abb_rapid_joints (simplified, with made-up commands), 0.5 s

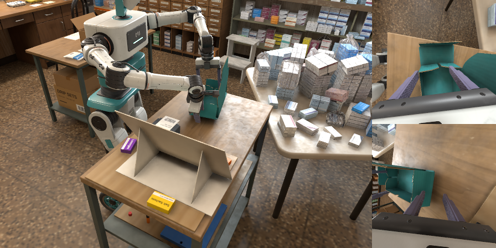R joints 92 43 -104 79 -58 64 -157, 534 -153 71, -2 50 -87, 4 -86 -50, 58. L joints 99 34 -106 98 -92 75 -17, 503 147 71, 14 1 -99, 98 14 14, 100. Torso joints 385. Base. Camera 819 -1246 811, -25 78 -58, 94 33 3
T_ROB_R: MoveAbsJ [92.0,42.7,-103.5,78.9,-58.2,63.8,-156.5], v10, fine, tool0;
T_ROB_R: g_MoveTo 58.4;
T_ROB_L: MoveAbsJ [98.6,33.6,-105.6,98.0,-91.7,75.4,-17.4], v10, fine, tool0;
T_ROB_L: g_MoveTo 99.9;
Set_torso [385.1];
Set_base [0.0,0.0,0.0];

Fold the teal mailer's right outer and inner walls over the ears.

T_ROB_R: MoveAbsJ [88.9,41.8,-101.7,75.9,-55.8,62.4,-159.7], v30, fine, tool0;
T_ROB_L: MoveAbsJ [97.4,33.0,-105.7,95.8,-90.2,75.2,-19.1], v20, fine, tool0;
T_ROB_L: g_MoveTo 99.2;
Set_base [0.0,-0.1,0.0];
